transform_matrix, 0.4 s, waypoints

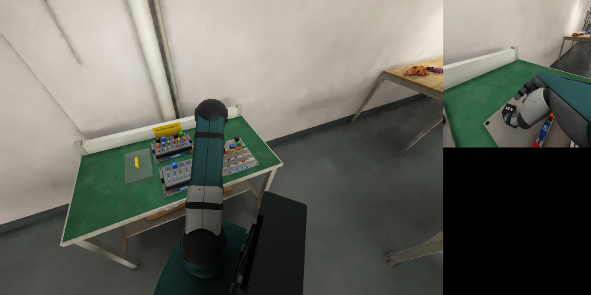R 298 -582 862, 62 -26 -74, -39 -92 0, 24, tips 15 20 124, 15 74 126, 6 44 74. Base. Head -68 46. Camera -30 98 1618, 26 -64 -72, -93 -38 0
matrix: 0.686 -0.386 0.617 0.298 -0.288 -0.923 -0.257 -0.582 0.668 -0.002 -0.744 0.862; gripper: 0.024; thumb: 0.015 0.020 0.124; index: 0.015 0.074 0.126; middle: 0.006 0.044 0.074
base: 0.000 0.000 0.000
head: -1.184 0.804

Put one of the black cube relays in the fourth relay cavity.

matrix: 0.688 -0.375 0.621 0.309 -0.275 -0.927 -0.254 -0.587 0.671 0.004 -0.741 0.843; index: 0.015 0.073 0.125; middle: 0.006 0.044 0.075
head: -1.182 0.804
